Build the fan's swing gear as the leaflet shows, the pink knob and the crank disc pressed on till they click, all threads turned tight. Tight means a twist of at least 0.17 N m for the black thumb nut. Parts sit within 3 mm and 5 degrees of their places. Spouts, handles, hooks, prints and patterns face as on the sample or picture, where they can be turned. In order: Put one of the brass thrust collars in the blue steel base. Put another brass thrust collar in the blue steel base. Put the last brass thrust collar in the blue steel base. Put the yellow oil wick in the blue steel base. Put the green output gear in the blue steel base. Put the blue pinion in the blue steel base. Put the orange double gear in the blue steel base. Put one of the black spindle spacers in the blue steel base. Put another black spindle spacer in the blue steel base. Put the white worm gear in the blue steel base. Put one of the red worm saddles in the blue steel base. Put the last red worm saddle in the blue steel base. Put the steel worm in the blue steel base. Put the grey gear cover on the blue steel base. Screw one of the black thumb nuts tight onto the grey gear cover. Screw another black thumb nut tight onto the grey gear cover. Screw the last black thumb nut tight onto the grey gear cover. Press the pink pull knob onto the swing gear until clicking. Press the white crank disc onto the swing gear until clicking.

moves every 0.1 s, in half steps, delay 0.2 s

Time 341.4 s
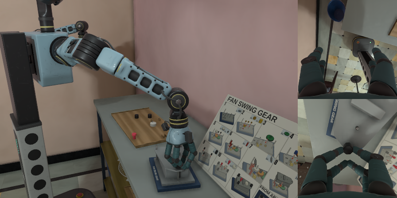C518 R525613425506599488589500546016t518486630i519518631m481505627r481495627e454524444 L392564658500600500558500418112t519566631i519434631m481434631r481566631e317528659

R477498506500658500500
R479498510500658500500
R482498513500658500500
R485498517500660500500
R489498518500660500500
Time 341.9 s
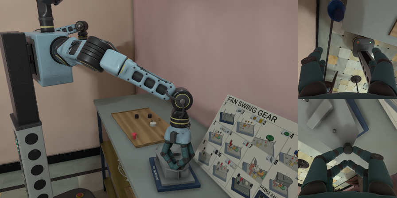C518 R520613426492599489582500443016t518486630i519518631m481505627r481495627e457526446 L391564658500600500558500418112t519566631i519434631m481434631r481566631e317528659

R494498521500660500500
R498498521500658500500
R501498520500658500500
R505498519500658500500
R509498517500658500500
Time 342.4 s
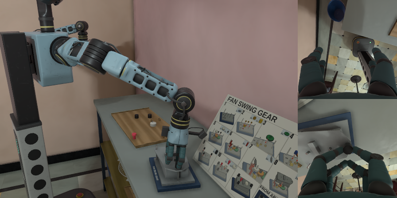C518 R519613430487599502487500401016t518486630i519518631m481505627r481495627e458528447 L391564658500600500558500418112t519566631i519434631m481434631r481566631e317528659

R513498514500652500500
R512498510500632500500
R509498507500606500500
R505498503500568500500
R500498502500536500500
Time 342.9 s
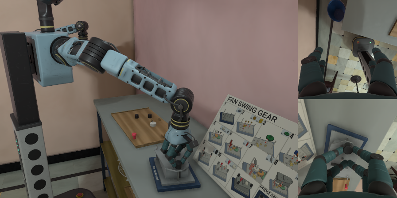C518 R521613434495599513409500459016t518486630i519518631m481505627r481495627e458526446 L392564658500600500558500418112t519566631i519434631m481434631r481566631e317528659

R498498500
hold
hold
R496498499500500500500
Rt500511496i499482493m500489494r500511494
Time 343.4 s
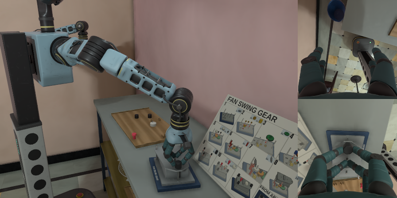C518 R522613434498599513402500481016t518486630i519518631m481505627r481495627e457525446 L392564658500600500558500418112t519566631i519434631m481434631r481566631e317528659

Rt500499500i500499500m500501500r500501500
R494498499500492500500t500498500i500502500m500502500r500498500
R494498499500478500500t500497500i500504500m500504500r500496500
R491498497500452500500t500495500i500506500m500509501r500490501
R487500496500422500500t500494500m500511502r500488502
